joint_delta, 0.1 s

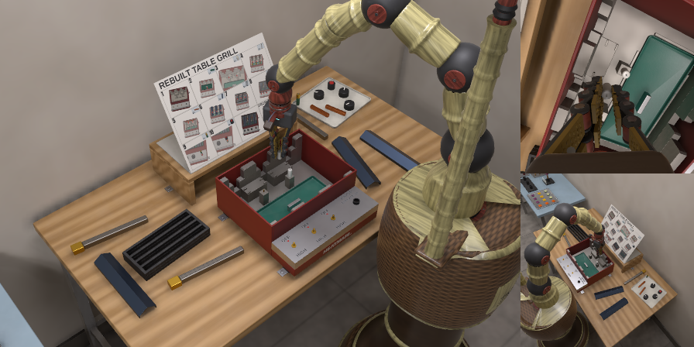R joints -11 15 37 92 -2 36 83, 563 96 172, 0 -2 -100, -94 -34 1, 11. Torso joints 293. Base. Camera -371 1206 1503, 48 -53 -70, -74 -67 0

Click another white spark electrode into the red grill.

R442523508487511482620495 B500500500
